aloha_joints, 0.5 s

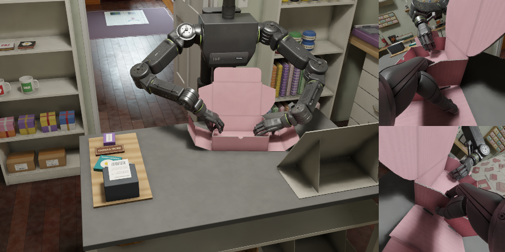R joints 49 51 -62 103 95 -63 -44, 450 -137 43, -8 5 -100, 11 99 4, 12, tips 16 38 103, 18 48 102, 4 76 105, -10 76 102, -23 78 91. L joints 65 37 -85 73 131 -70 -63, 464 100 24, -44 -20 -88, -4 98 -20, 73, tips 11 10 103, 17 -73 106, 3 -79 105, -11 -79 102, -24 -83 89. Torso joints 753. Base. Camera 1923 -443 975, -85 12 -52, 13 99 1
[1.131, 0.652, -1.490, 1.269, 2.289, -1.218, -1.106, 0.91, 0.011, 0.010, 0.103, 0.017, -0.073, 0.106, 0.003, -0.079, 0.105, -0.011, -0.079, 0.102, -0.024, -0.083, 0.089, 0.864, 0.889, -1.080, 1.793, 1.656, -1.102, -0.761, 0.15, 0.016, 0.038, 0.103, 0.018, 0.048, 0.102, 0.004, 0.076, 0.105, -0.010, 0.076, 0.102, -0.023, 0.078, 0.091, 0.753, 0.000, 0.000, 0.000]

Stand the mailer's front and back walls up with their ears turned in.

[1.130, 0.637, -1.495, 1.240, 2.296, -1.240, -1.103, 0.91, 0.011, 0.011, 0.103, 0.018, -0.073, 0.105, 0.003, -0.078, 0.105, -0.010, -0.080, 0.102, -0.024, -0.083, 0.089, 0.864, 0.827, -1.084, 1.657, 1.719, -1.154, -0.823, 0.00, 0.016, 0.051, 0.098, 0.017, 0.036, 0.097, 0.004, 0.076, 0.105, -0.010, 0.077, 0.102, -0.023, 0.078, 0.091, 0.752, 0.000, 0.000, 0.000]
